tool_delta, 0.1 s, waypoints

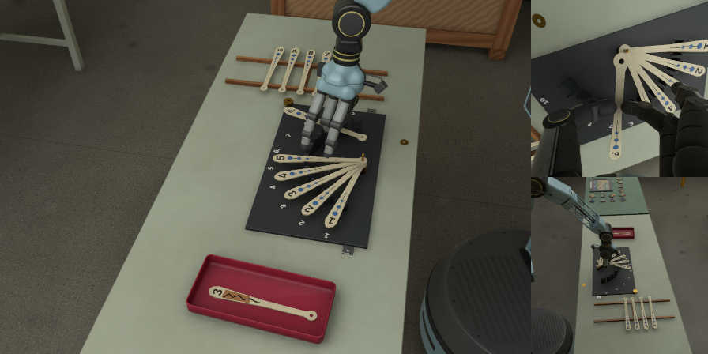R 139 915 1064, -8 99 -14, -54 -16 -83, 5, tips 0 -16 158, 30 94 176, 0 12 161, -30 95 176. Camera 1008, -2 71 70, 100 4 0

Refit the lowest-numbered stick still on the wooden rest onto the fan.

R513525520499503479495t500504498i500500500m500492496r500500500
